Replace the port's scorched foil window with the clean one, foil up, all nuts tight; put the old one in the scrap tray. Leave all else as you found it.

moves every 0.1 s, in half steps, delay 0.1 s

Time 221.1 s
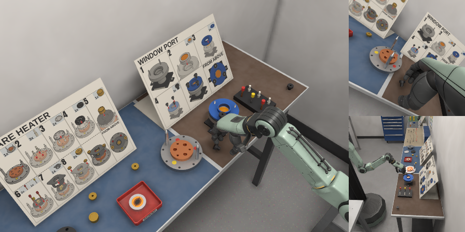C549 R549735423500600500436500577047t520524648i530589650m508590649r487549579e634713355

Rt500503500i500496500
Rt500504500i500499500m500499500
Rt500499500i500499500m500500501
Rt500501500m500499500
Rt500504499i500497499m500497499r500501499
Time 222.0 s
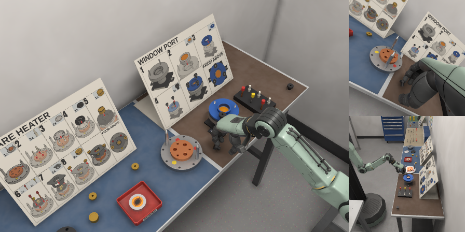C549 R549736423500600500436500577038t520527649i531584650m508585650r487549580e634713354

R500512500i500501500r500499500
R500506500
R500502500
hold
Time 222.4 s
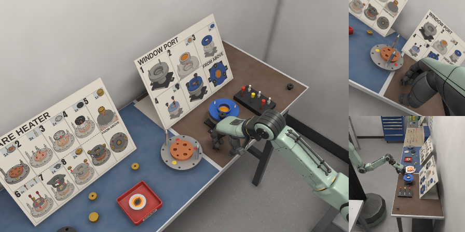C549 R549738423500600500436500577038t520527649i531585650m508585650r487548580e635713354

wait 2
Ri500501501
Rt500493501i499509502m499491495
Rt500481502i496521502m498478479
Rt500468500i493528500m499468455
Rt500468498i492526498m501477453
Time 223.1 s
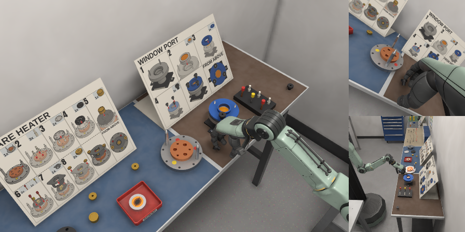C549 R549738423500600500436500577050t519515651i528600652m506567636r487548580e635713354

Rt500478497i493516497m501492465
Ri496510497m501499486
Rm500500494
Ri499503499m500500497
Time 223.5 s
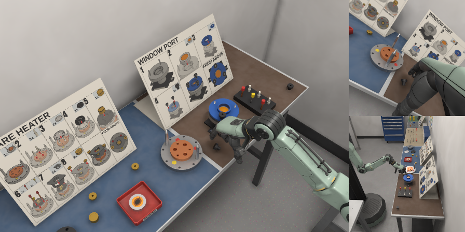C549 R549738423500600500436500577080t520488648i520623649m508552593r487548580e635713354

Rt500499500
Rt500506501i499493501
Rt500510501i500490501
Rt500512501i500490501
